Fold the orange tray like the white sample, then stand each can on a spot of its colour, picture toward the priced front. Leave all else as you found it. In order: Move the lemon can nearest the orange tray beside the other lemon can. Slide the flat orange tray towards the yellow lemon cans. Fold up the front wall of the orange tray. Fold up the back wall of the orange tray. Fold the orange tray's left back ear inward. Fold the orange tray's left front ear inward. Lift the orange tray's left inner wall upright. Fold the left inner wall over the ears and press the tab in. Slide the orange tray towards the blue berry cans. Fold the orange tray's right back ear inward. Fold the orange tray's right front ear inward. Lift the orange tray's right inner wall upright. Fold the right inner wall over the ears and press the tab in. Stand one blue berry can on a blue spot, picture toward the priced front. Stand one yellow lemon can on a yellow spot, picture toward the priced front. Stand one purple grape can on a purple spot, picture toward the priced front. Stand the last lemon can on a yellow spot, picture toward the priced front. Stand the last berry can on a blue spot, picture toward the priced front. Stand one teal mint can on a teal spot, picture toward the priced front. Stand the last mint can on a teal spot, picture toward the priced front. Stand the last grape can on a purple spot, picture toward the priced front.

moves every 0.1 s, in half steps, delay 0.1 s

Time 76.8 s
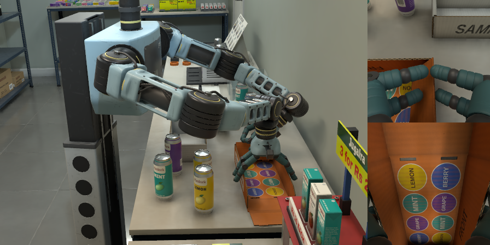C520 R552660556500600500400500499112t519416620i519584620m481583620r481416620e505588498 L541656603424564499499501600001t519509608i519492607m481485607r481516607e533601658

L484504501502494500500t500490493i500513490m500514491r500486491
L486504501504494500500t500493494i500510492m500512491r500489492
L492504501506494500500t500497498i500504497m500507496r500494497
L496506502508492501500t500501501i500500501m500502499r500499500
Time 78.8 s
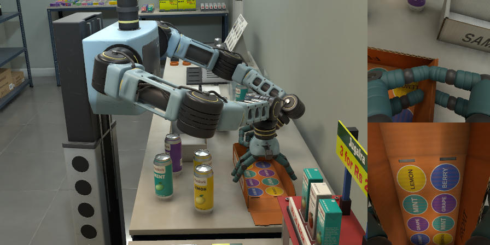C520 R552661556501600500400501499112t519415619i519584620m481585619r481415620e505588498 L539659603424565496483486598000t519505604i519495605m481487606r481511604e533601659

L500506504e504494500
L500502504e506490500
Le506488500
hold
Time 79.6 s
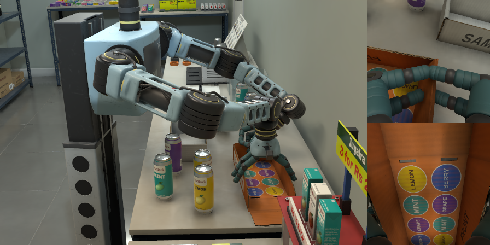C520 R552661556501600500400501499112t519417620i519585620m481586619r481415620e505588498 L539658603424564496483486598000t519505605i519495606m481487607r481511605e534600660

L500526504
L500526504
L500526504
hold
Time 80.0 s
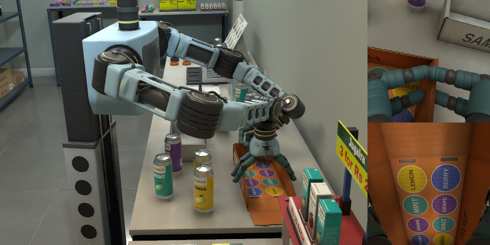C520 R552661556501600500400501499112t519417620i519585620m481586619r481415620e505588498 L539659603424565496483486598000t519505604i519495606m481488606r481511604e534600659

hold
hold
hold
hold
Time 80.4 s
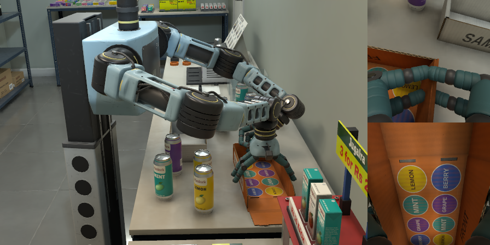C520 R552661556501600500400501499112t519417620i519585620m481586619r481415620e505588498 L539659603424565496483485597000t519505604i519495606m481489606r481511604e534600659

hold
hold
R502498502 L500520506496504502500
R502496502 L500514506494506501500
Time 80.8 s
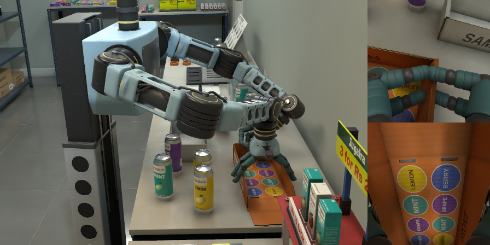C520 R552661556501600500400501499112t519417620i519585620m481586619r481415620e505588498 L539659603424565496483485597000t519505604i519495606m481489606r481511604e534600659

R502494502 L500510506492508501500
L500504506490508501500
L500500506488510501500
L500496504488510501500
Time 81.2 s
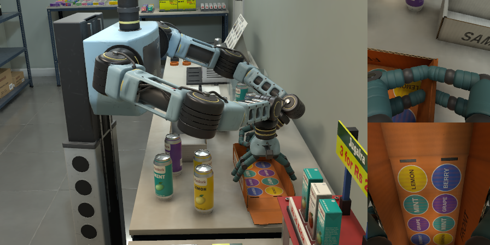C520 R552660556501600500400501499112t519417620i519585620m481586619r481416620e505588498 L539658603424565497486489598000t519504605i519495606m481489606r481512605e534600660

L498496504i500512491m500508493
hold
hold
hold
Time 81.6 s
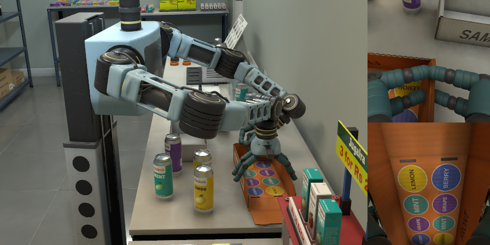C520 R553660556500600500400500499112t519417620i519585620m481586619r481416620e505588498 L539658603423564497489493599000t519505606i519495606m481489606r481512605e534600661

hold
Lt500493495
hold
hold
L498500502
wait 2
L498502502
hold
L498504502504496500500t500494496i500510492m500507494r500493495
L498506502508494501500i500511492r500492495
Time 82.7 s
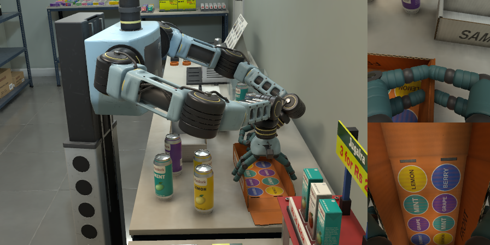C520 R552660556500600500400500499112t519417620i519585620m481586619r481416620e505588498 L539658603423564497490493599000t519505606i519495606m481489606r481511605e533599661

R498500500 L496508502512492501500t500493495i500512491m500508493r500491494
L496510502512490499500
L496510500510492499500
L496512500
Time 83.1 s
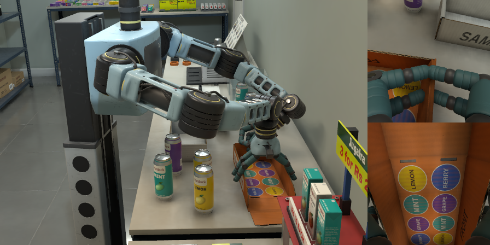C520 R552660556500600500400500499112t519417620i519584620m481586619r481416620e505588498 L539658603423564497486488598000t519505606i519495606m481489606r481510605e534599660

Rt500494497i500503498m500502499r500497498 L496514502504496500500m500509493
L496518502
R500502500t500496497i500503498r500497498 L496522502
R500504500t500500499 L498524502
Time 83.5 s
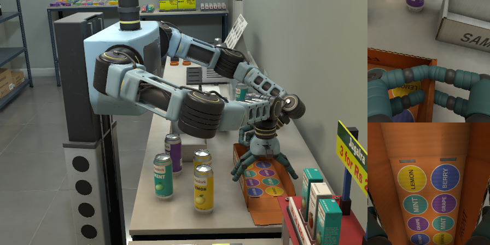C520 R552660556501600500400501499112t519412618i519586619m481587618r481413619e505588498 L539658603423564497484486598000t519505605i519495606m481489605r481510604e534599660

R500506500t500501500 L498526502
R502506500 L498524502r500493496
R502506500t500498499 L498516502
L498508504
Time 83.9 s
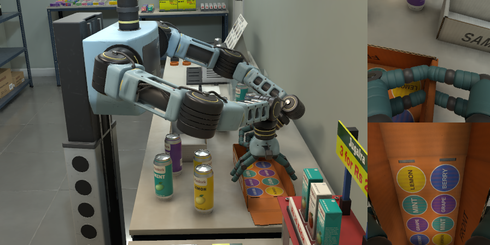C520 R552661556501600500400501499112t519414619i519587618m481588618r481413618e505588498 L539659603424565496483486598000t519504604i519495606m481490605r481511603e533600659

Rt500498499 L498502504
L498498502
Lt500494497m500507494
Rt500501500m500498501 L498500502i500512490
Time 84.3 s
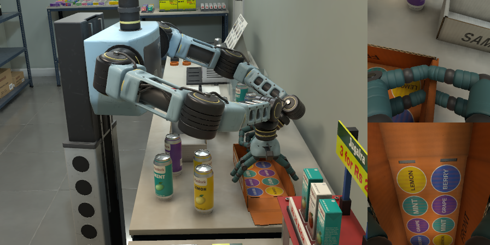C520 R552661556500600500400500499112t519411617i519588618m481589617r481412618e505589498 L539659603423564497483485597000t519504605i519495607m481490605r481511604e534600660

L496506502r500492495
L496512502
L496518502
L498522502
Rt500498499 L498524502
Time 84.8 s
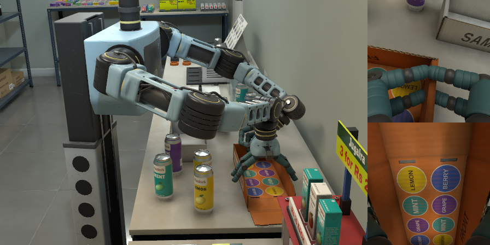C520 R552661556500600500400500499112t519414619i519588618m481587618r481412618e505588498 L539659603423564496483486598000t519504605i519495607m481490605r481511604e533600660

hold
Rt500498499m500501499
hold
Rm500502499
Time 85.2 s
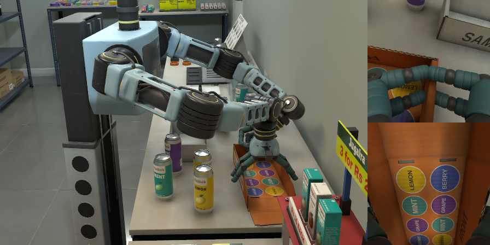C520 R552661556501600500400501499112t519411617i519588618m481586619r481412618e505588498 L539659603424565496483486598000t519504604i519495606m481490605r481511603e533600659

Rt500501500
Rm500502499
Rt500501501
hold
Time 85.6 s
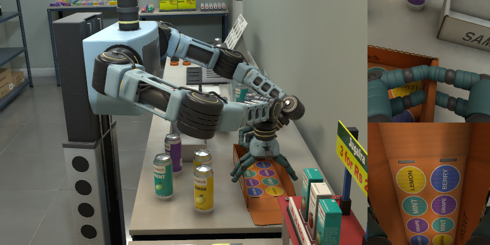C520 R552661556501600500400501499112t519413618i519587618m481588618r481412618e505589498 L539660603424565496483486597000t519504604i519495606m481490605r481511603e533600659

hold
R504500502
R504500504
Rm500499501
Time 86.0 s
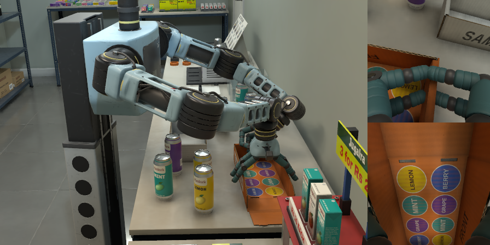C520 R552661556501600500400501499112t519412618i519588618m481589617r481412618e505589498 L539660603424565496483486598000t519504604i519495606m481490605r481511603e533600659

hold
R502500502
Rm500498501
Li500512491
hold
R502492500t500494495i500507495m500507495r500493495 L494516503t500496499i500509493m500505496r500494498
R500474500m500508494 L494508503t500505503i500499498m500498500r500501502
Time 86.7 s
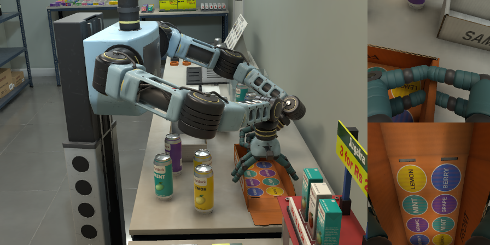C520 R553661556501600500400501499112t519412618i519588618m481587618r481412618e506589499 L540660603424565496483486598000t519504604i519495606m481490605r481511603e533600659

R500446498t500495496m500507494 L494500503t500515505i500487502m500490504r500509505
R500414496m500502498 L494488503t500518506i500484503m500487505r500512506
R499400488502518502500e496454482 L498466502497504494500t500518505i500486503r500511505
R500406474507550507500m500499501e488460475 L504440498490512479500t500515504r500508503
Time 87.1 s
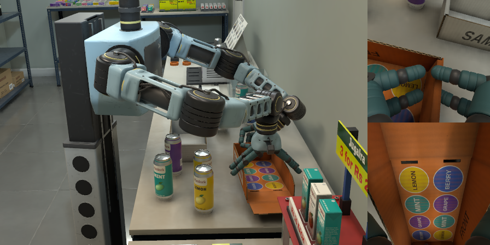C520 R553655556501600500400501499112t519406613i519595613m481595612r481405613e505586497 L540659603423564497483485597012t519513606i519485607m481483607r481519607e534600660

R503424460511582513500e480472470 L514426495488518457500t500506501r500503501
R504440446515602515500e475482466 L523428492488522433500t499500500m500499500r500500499
R507448440515610517500 L527438484491524415500t500498499r500498499
R507450438515614517500 L532450475492526405500
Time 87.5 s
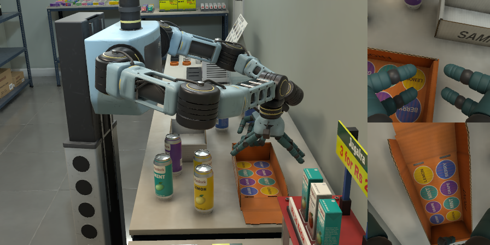C520 R554642551497600505405495532112t519406613i519595613m481595613r481405613e502580493 L542650603436577498489493599031t519525610i519478609m481477609r481525610e535593666

R507450438515614517500 L534464449490536407500
R505452438515614515500 L535480413489550413500t500499500
R507452436515614515500 L530490404492550431500
R505452436515614515500 L520496427494536455500
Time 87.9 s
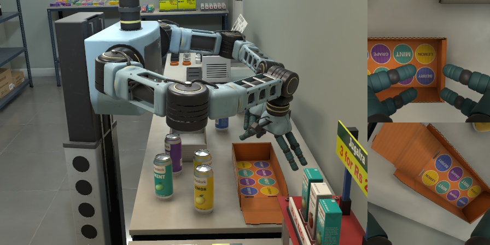C520 R555634542495599516441484579112t519406613i519595613m481595613r481405613e496579486 L548645597480598501505500600030t519524609i519478609m481477609r481523609e536584669

R504460446513596513500 L509498461
R503472468509564511500
L500500500498502496500
hold
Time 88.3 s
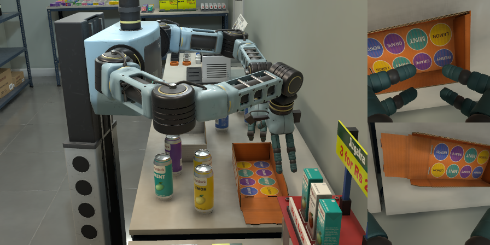C520 R556628533499597526491475596112t519406613i519595613m481595613r481405613e490577481 L551644587499600500520500598029t519523609i519478609m481477609r481523609e538582662

R498500500
hold
hold
Rt500501501i500499501m500499501r500502501
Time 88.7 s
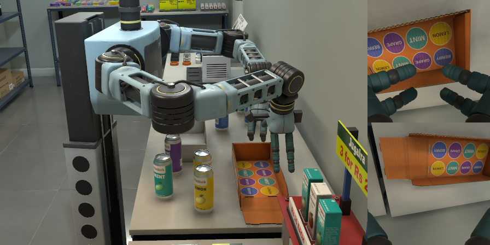C520 R556627532499596526497474596112t519406613i519595613m481595613r481405613e489577480 L551644587500600500521500598029t519523609i519478609m481477609r481523609e538582662

Rt500508507i500492507m500492507r500508507 L498500502
Rt500518513i500482513m500482513r500518513
Rt500524515i500476515m500476515r500524515
Rt500520511i500478512m500479512r500521512
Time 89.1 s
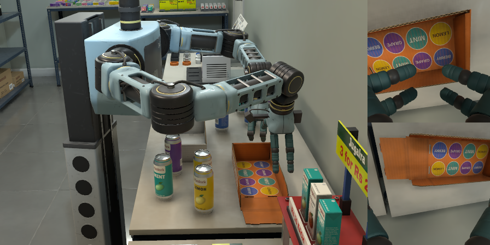C520 R556627532499596526497474596112t519414620i519588619m481588619r481413619e489577480 L551644587500600500521500598029t519523609i519478609m481477609r481523609e538582662

Ri500486507m500486507
hold
hold
hold
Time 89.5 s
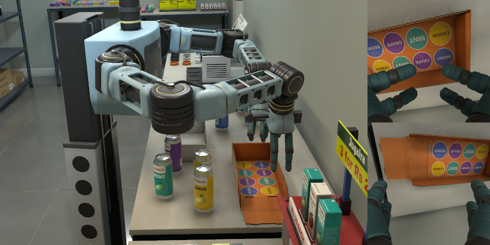C520 R556627532499596526496474596112t519433631i519567630m481567631r481432630e489577480 L551644587500600500521500598029t519523609i519478609m481477609r481523609e538582662

L489540489500504500500t500510507i500489507m500490507r500510507
L482578476500508500500t500519518i500477522m500477521r500523521
L480596474t500532520i500466520m500467520r500533520e497540464
L483590483500506500500t500530513i500469513m500469513r500531513
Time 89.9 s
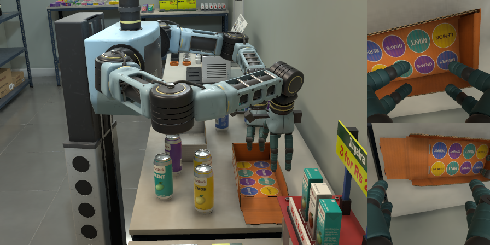C520 R556627532499596526496474596112t519434631i519566631m481566631r481433631e489577480 L550651585500600500523500597058t519538622i519463623m481463623r481538623e538584661

L491576491
L494564498t500509501i500490501m500490501r500510501
L496546502m500496500
Li500498500r500502500
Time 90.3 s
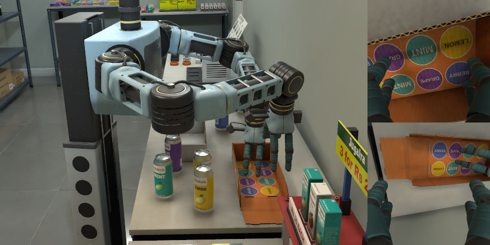C520 R556627532499596526496474596112t519434631i519566631m481566631r481433631e489577480 L549663583500600500524500597110t519563631i519437631m481437631r481563631e537590657

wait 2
L498500502
hold
L498500502
L498502502
L498506502
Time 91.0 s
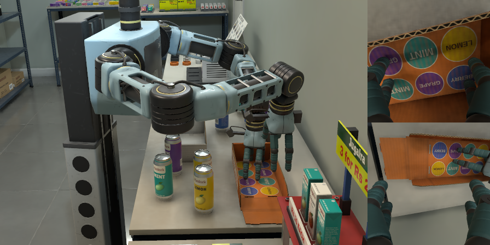C520 R556627532499596526496474596112t519434631i519566631m481566631r481433631e489577480 L548665583500600500525500597112t519564631i519436631m481436631r481564631e537591657

L498508502
L498510502
L498510502
L500510504
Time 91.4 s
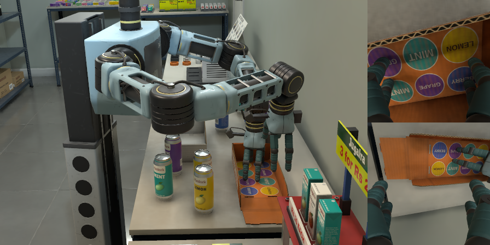C520 R556627532499596526496474596112t519434631i519566631m481566631r481433631e489577480 L548666583500600500525500597112t519564631i519436631m481436631r481564631e536592656

L499506514
L498506528
L496506552
L494506572500498500500
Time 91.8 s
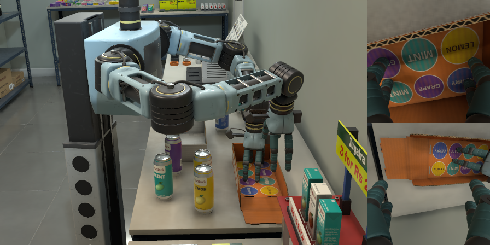C520 R556627532499596526496474596112t519434631i519566631m481566631r481433631e489577480 L548667584500600500525500597112t519564631i519435631m481435631r481564631e536592657

L493504588
L492504596i500502501
L492504598
L492504598t500501499m500502501
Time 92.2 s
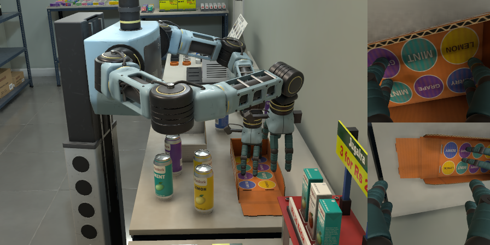C520 R556627532499596526496473596112t519434631i519566631m481566631r481433631e490577480 L548667595500600500524500597112t519564631i519435631m481435631r481564631e535591668

L490504597500498502500e473484582
L490504599
L490504599i500503501
L490504599502496500500m500502501
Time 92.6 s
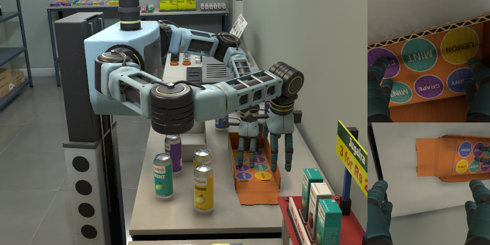C520 R556627532499596526496473596112t519434631i519566631m481566631r481433631e489577480 L547667609500600500524500597112t519564631i519435631m481435631r481564631e531589681

L490504597t499501500
L492504598
L492504594r500500501
L491504590t500500501m500503501
